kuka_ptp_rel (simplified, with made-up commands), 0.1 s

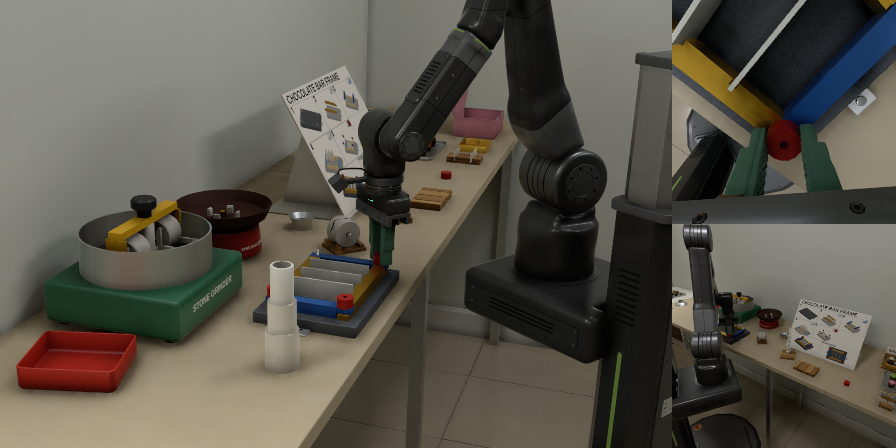R joints -76 27 116 0 38 -4, 205 302 55, 0 0 -100, 99 -17 0, 24. Torso joints 408. Base. Camera -958 1314 639, 75 -58 -32, -61 -79 1

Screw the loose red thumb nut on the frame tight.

PTP_REL {A1 0.00, A2 0.00, A3 -0.01, A4 0.04, A5 0.01, A6 11.98}
GRIP(0.0)
